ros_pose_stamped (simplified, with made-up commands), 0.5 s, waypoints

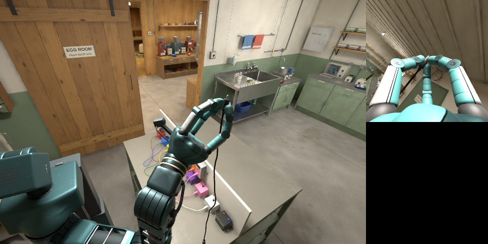R 281 460 1767, 0 70 71, 87 -35 35, 10, tips 0 -14 152, 9 5 151, -13 7 152. Base. Camera 521 225 1943, -72 42 -56, 49 87 3
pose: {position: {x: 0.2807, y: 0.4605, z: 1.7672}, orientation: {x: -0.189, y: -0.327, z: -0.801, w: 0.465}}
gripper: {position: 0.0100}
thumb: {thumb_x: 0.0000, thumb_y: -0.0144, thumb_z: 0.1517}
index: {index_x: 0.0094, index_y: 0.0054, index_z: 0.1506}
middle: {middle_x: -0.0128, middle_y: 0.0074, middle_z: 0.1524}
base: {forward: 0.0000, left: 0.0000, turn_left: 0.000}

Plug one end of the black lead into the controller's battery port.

pose: {position: {x: 0.1933, y: 0.5820, z: 1.6600}, orientation: {x: -0.124, y: -0.431, z: -0.640, w: 0.624}}
gripper: {position: 0.0000}
thumb: {thumb_x: 0.0000, thumb_y: -0.0116, thumb_z: 0.1510}
index: {index_x: 0.0094, index_y: 0.0059, index_z: 0.1507}
middle: {middle_x: -0.0098, middle_y: 0.0034, middle_z: 0.1501}
